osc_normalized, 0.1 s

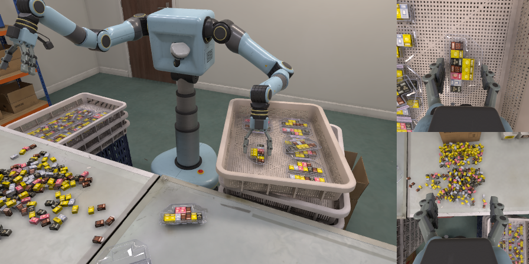R 790 -241 387, 59 0 -81, 0 -100 0, 104. L 462 546 57, 32 12 -94, 23 -97 -5, 75. Camera 1322 683 674, -77 -35 -53, -41 91 -1

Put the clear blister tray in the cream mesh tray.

[0.000, 0.000, 0.000, 0.000, 0.000, 0.000, -1.00, -0.001, -0.001, -0.015, 0.000, 0.000, 0.000, -0.34]
